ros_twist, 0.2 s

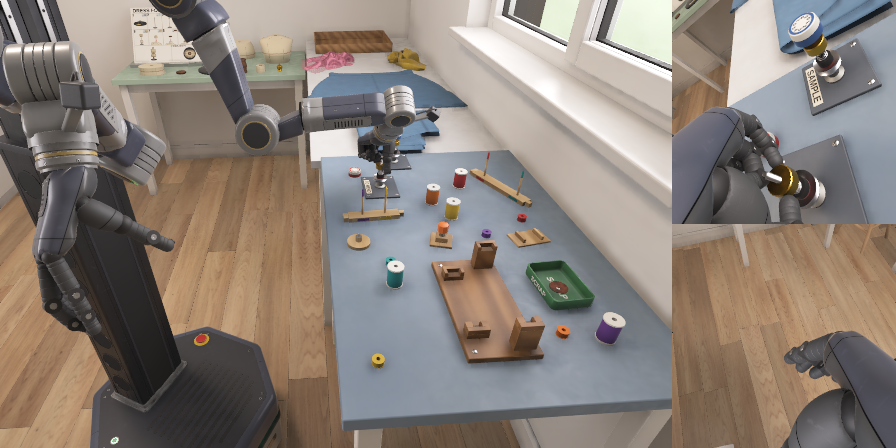R 347 -275 254, 52 20 -83, -15 -94 -32, 96, tips 15 -12 123, 21 106 124, 4 106 125, -13 107 122, -28 104 102. L 411 452 55, 0 0 -100, 66 -75 0, 14, tips 17 -26 107, 18 -67 108, 7 -43 74, -10 -40 66, -22 -40 58. Base. Camera 713 -522 591, -33 75 -57, 92 40 -1

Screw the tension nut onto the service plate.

right_twist: {linear: {x: 0.000, y: 0.000, z: 0.000}, angular: {x: 0.00, y: 0.00, z: 0.00}}
right_gripper: {position: 0.096}
right_thumb: {thumb_x: 0.000, thumb_y: 0.000, thumb_z: 0.000}
right_index: {index_x: 0.000, index_y: 0.000, index_z: 0.000}
right_middle: {middle_x: 0.000, middle_y: 0.000, middle_z: 0.000}
right_ring: {ring_x: 0.000, ring_y: 0.000, ring_z: 0.000}
right_little: {little_x: 0.000, little_y: 0.000, little_z: 0.000}
left_twist: {linear: {x: 0.008, y: -0.004, z: 0.004}, angular: {x: -0.01, y: 0.02, z: 1.69}}
left_gripper: {position: 0.014}
left_thumb: {thumb_x: 0.000, thumb_y: 0.000, thumb_z: 0.000}
left_index: {index_x: 0.000, index_y: 0.000, index_z: 0.000}
left_middle: {middle_x: 0.000, middle_y: 0.000, middle_z: 0.000}
left_ring: {ring_x: 0.000, ring_y: 0.000, ring_z: 0.000}
left_little: {little_x: 0.000, little_y: 0.000, little_z: 0.000}
cmd_vel: {linear: {x: 0.000, y: 0.000}, angular: {z: 0.00}}
